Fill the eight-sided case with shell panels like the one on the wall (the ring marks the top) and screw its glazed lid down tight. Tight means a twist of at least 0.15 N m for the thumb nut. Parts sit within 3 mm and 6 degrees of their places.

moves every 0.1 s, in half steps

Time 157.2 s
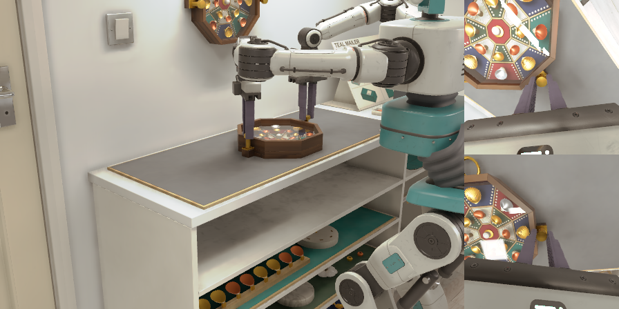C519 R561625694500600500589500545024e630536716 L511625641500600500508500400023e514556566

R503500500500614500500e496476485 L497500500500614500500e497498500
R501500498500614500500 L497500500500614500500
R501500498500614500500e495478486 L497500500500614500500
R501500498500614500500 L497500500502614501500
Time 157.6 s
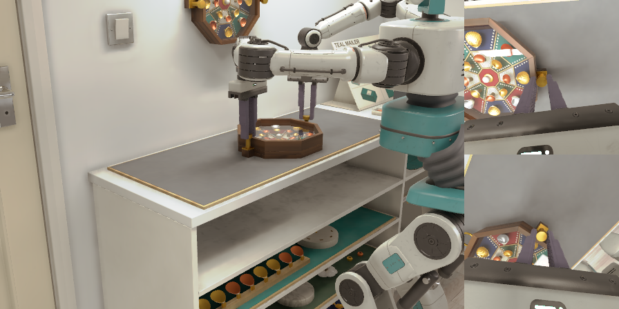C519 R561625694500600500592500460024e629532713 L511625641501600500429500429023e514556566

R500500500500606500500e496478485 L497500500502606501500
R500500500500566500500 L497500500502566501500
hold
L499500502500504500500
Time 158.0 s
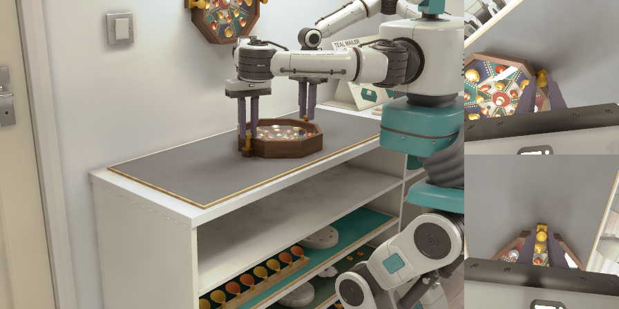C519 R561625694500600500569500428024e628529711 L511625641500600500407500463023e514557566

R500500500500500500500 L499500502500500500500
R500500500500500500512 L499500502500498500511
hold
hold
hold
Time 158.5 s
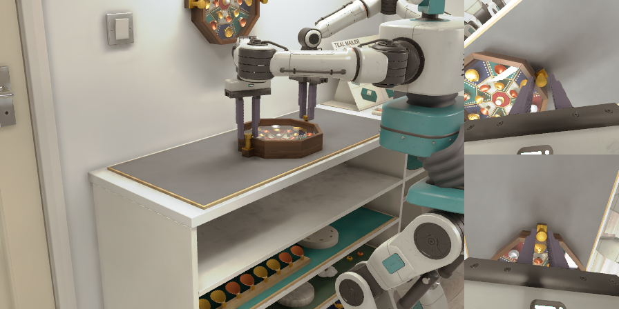C519 R561625694500600500569500428029e628529711 L510625641500600500407500463034e514557566

hold
hold
R500500500500494500500 L500500500500492500500
R500500500500460500500 L500500500500456500500e501494496
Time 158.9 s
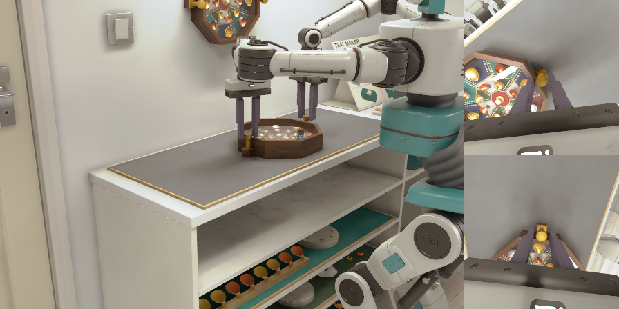C519 R561625694500600500570500429036e628529711 L511625641500600500408500461034e514557566

R500500500500422500500e504514511 L500500500500414500500
R500500500500406500500 L500500500500396500500
R500500500500404500500 L500500500500394500500
R500502500500404500500e503516510 L500502500500394500500
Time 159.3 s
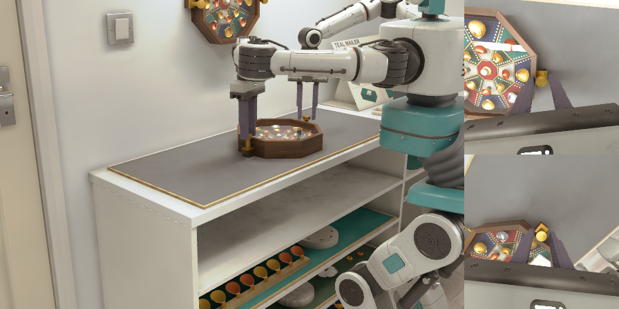C519 R562625694500600500599500487036e629533714 L511625641500600500457500410034e514556566

R500500500500404500500 L500500500499392502500
R500500500500404500500 L500500500499392502500e500496500
R502500501500404500500 L500500500500394500500
R500500500500404500500 L500500500500394500500
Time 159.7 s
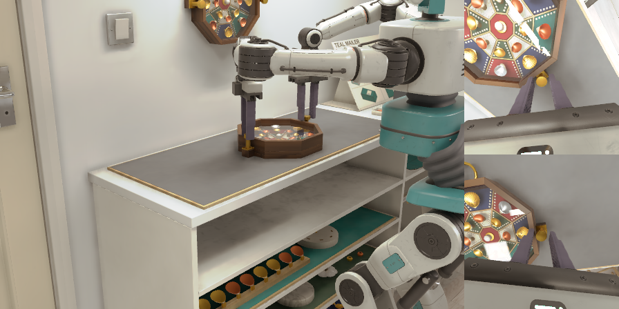C519 R561625694500600500587500549036e630537716 L511625641500600500527500404034e514556566

R500500500501404498500e499514504 L500500500500392500500e500496500
R500500500501404498500 L500500500500392500500
R498500499500402500500e502510504 L500500500500394500500
R500500500500404500500 L500500500500394500500
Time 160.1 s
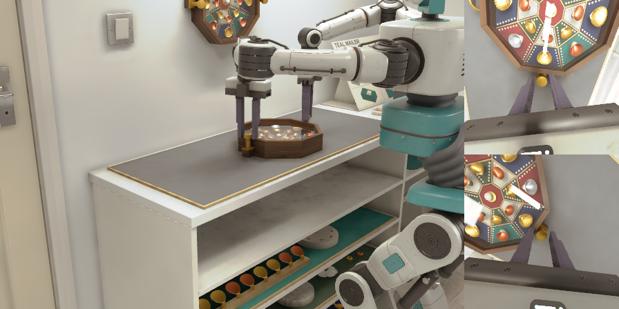C519 R562625694500600500531500595036e630540717 L511625641500600500589500454034e514556566

R500500500500404500500 L500500500500392500500e500494503
R500500500500404500500 L500500500500392500500
R500500500500404500500e502508504 L500500500500394500500
R500500500500404500500 L500500500500394500500
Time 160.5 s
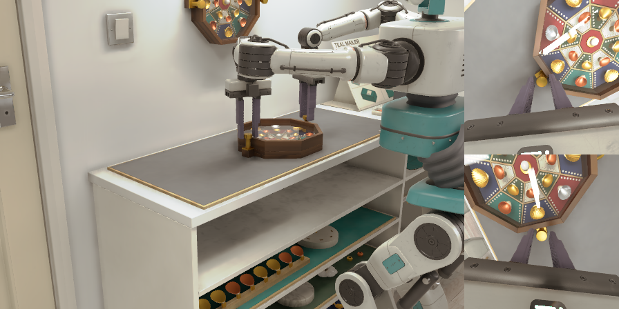C519 R562625694500600500451500587036e631543719 L511625641500600500590500543034e514555566

R500500500500404500500 L500500500500392500500
R500500500500404500500e500510503 L500500500500392500500e500496500
R500500500500404500500 L500500500500394500500
R500500500500404500500 L500500500500394500500
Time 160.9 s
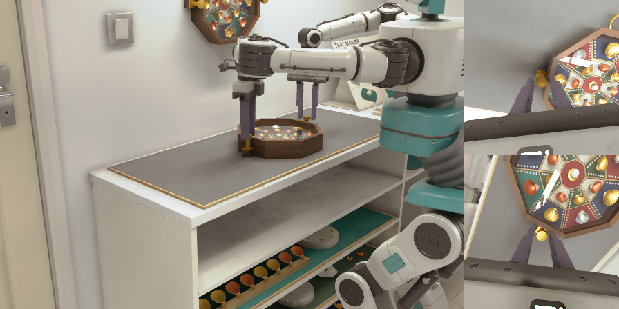C519 R561625694500600500405500532036e631545719 L511625641500600500530500595034e514555566

R500502500500404500500e500508503 L500500500500392500500e502496497
R500500500500402500500 L500500500500392500500
R500500500502410501465 L500500500500400500466
R500500500500446500500 L500500500501438498500
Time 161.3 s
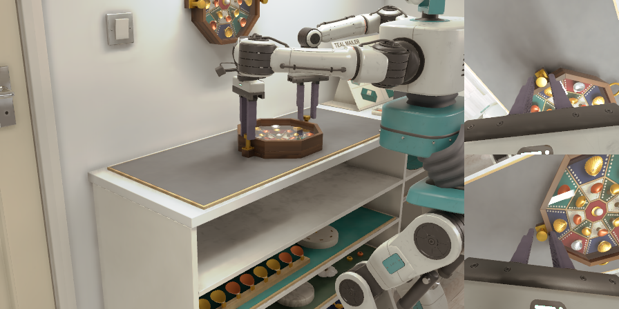C519 R562625694500600500408500461036e631548720 L511625641500600500452500588034e514554566

R500500500500480500500
L501500498500498500500
hold
L500500500
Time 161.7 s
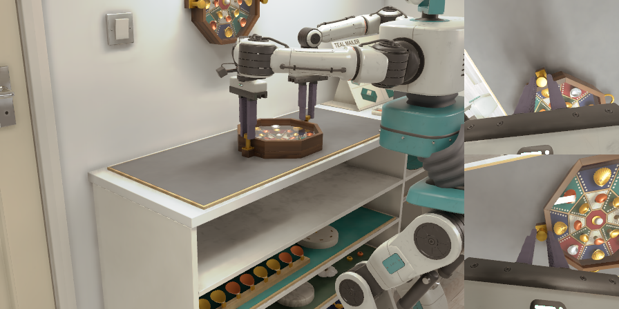C519 R561625694500600500412500453024e631548720 L511625641500600500445500583023e514555566

R500500500500508500500 L500500500500508500500
R502500501500544500500e500490497 L500500500500548500500e499494502
R502502501500582500500 L500500500500592500500
R502502501500598500500e500488497 L500500500500610500500
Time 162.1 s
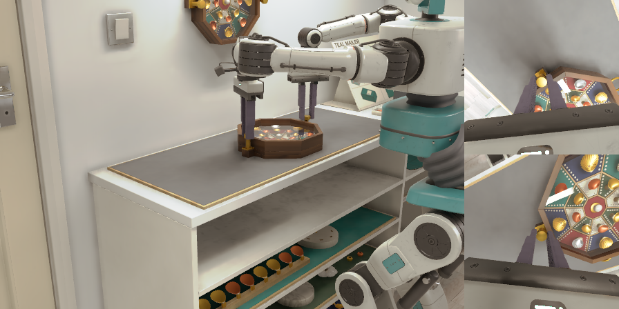C519 R561625694500600500401500483024e631547720 L511625641500600500478500598023e514554566

R502500501500602500500 L500500500500614500500
R502500501500602500500 L500500500500614500500
R502500501500602500500e498486496 L500500500500614500500e501498498
R502500501500602500500 L500500500500614500500
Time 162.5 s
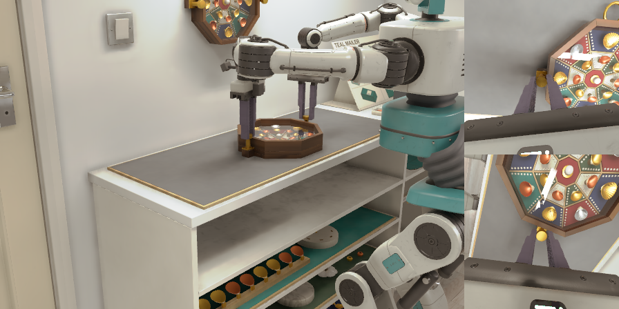C519 R561625694500600500418500557024e631544719 L511625641500600500560500580023e514555566

R502500501500604500500 L500500500500614500500
R502500501500604500500e501484496 L500500497500614500500
R502500501500602500500 L500500497500614500500
R502500501501602498500 L498500499500614500500e500500500
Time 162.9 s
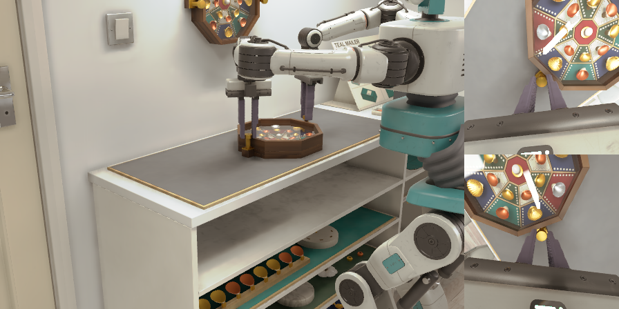C519 R561625694499600500472500596024e631542718 L511625641500600500599500516023e514556566

R502500501501602498500 L498500499500614500500
R502500501500602500500e498484493 L498500499500614500500
R502500501500602500500 L498500499500614500500e500498500
R502500501500602500500 L498500499500614500500
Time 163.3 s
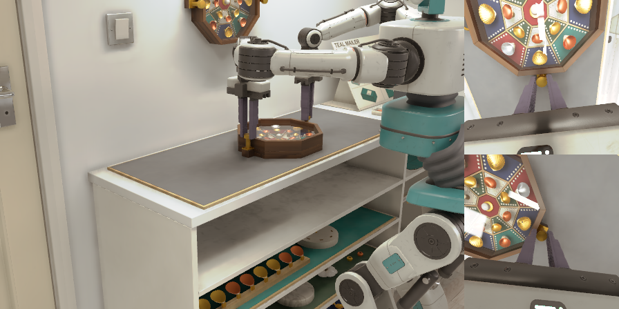C519 R561625694500600500547500588024e630538717 L511625641500600500576500434023e514556566

R502500501500604500500e497482490 L498500499499614502500
R502500501500604500500 L498500499499612502500
R502500501500602500500 L498500499500614500500e500496503
R502500501500602500500e497478488 L497500500500614500500
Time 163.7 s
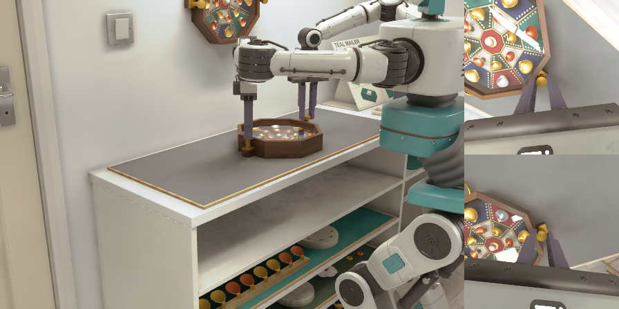C519 R561625694500600500595500530024e630535715 L511626641500600500499500400023e514556566

R502500501500600500500 L497500500500612500500
R502500501500592500500 L497500500500598500500
R502500501500582500500 L497500500502584501500
R501500498500568500500e496486489 L501500498500568500500
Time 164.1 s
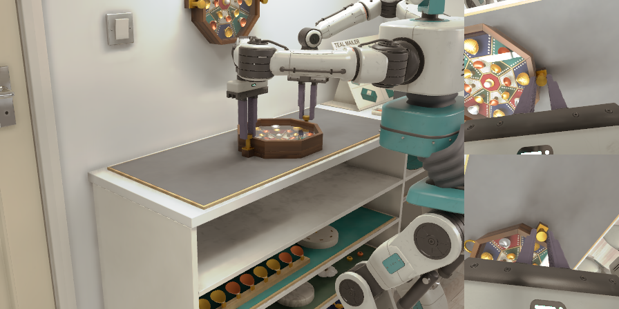C519 R561625694500600500589500454024e629531713 L510625641500600500424500435024e514556566

R501502498500554500500 L501500498500552500500
R500502500500538500500 L498500499500538500500
R502502501500526500500 L498500499500528500500
R500500500500516500500
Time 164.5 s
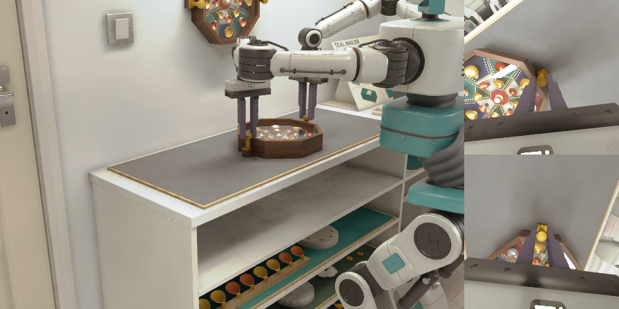C519 R561625694500600500571500430024e629529711 L511625641500600500408501461024e514557566

L500500497499506502500
hold
hold
R500500500500500500519 L498500499500500500519
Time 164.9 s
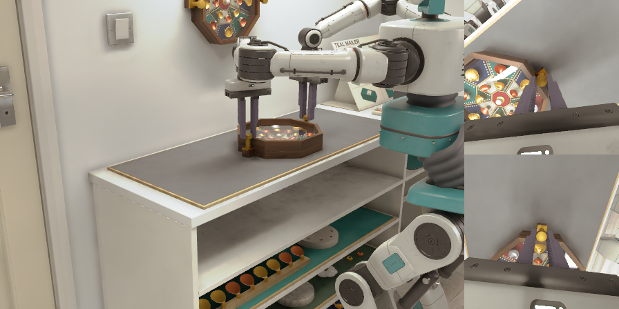C519 R562625694500600500569500428024e629529711 L511625641500600500407500463023e514557566

hold
hold
hold
hold
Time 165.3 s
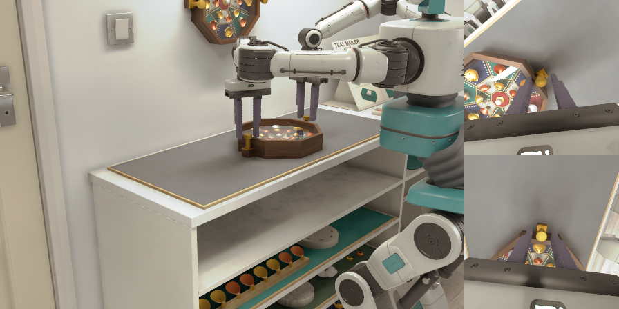C519 R561625694500600500569500428043e629529711 L510625641500600500407500463042e514557566

hold
R500496500 L502496501
R500490500 L502490501
R500478500 L501478498
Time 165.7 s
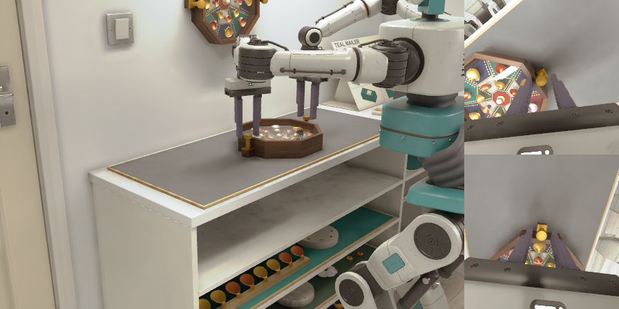C519 R561624694500600500569500428043e629529711 L511624641500600500407500463042e514557566

R503466500e509478494 L500466497
R510458503 L497458490
R527454508 L495454474e504478478
R543456513 L490456457
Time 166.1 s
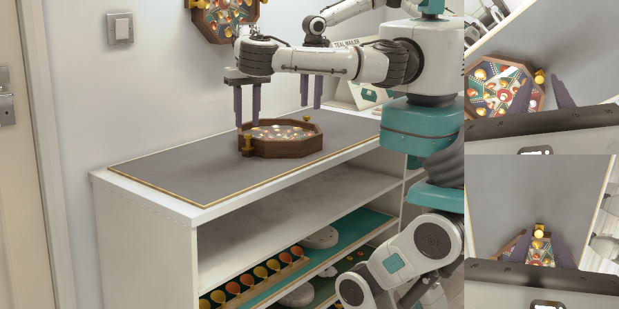C519 R566614695500600500569501428043e633523712 L510614637500600500407500463042e514553563

R555458514 L487458445
R559468515 L486468439
R561480516 L486480439
R552490514 L489490449
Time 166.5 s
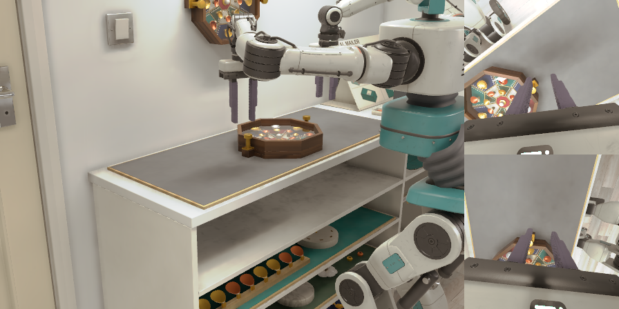C519 R577609698499600500569501428043e646518716 L507609625500600501407500463042e517552551

R537496511 L492496461
R524500505 L495500476
Re505494496
hold
